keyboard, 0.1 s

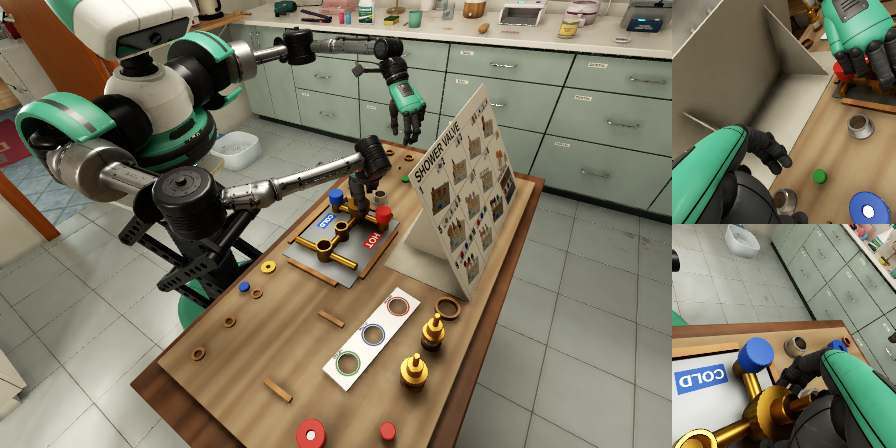R 14 532 627, 0 100 -1, -11 1 99, 49, tips 15 14 124, 24 79 125, 6 78 125, -10 40 64, -22 39 58. L 145 460 817, 0 100 0, -42 0 91, 47, tips 15 -15 124, 23 -77 125, 6 -78 125, -10 -40 66, -21 -39 59. Base. Camera 604, -6 69 72, 100 8 0

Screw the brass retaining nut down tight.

R> e6 x16 index 0 -1 -1 middle 0 -1 0 ring 0 0 -2
